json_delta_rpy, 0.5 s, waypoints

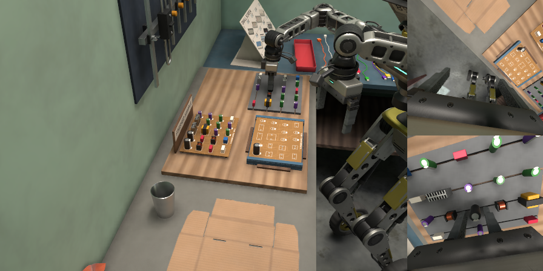R 341 -431 59, 0 0 -100, 52 85 0, 38. L 490 191 326, 0 0 -100, 0 -100 0, 110. Base. Camera 1054 882 905, -23 -76 -60, -95 32 -3

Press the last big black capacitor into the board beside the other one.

{"right": {"position": {"x": 0.0, "y": 0.0, "z": -2.0}, "rotation": {"roll": 0.0, "pitch": -0.1, "yaw": 0.0}, "grip": 0.00}, "left": {"position": {"x": 0.2, "y": -0.1, "z": -0.2}}}
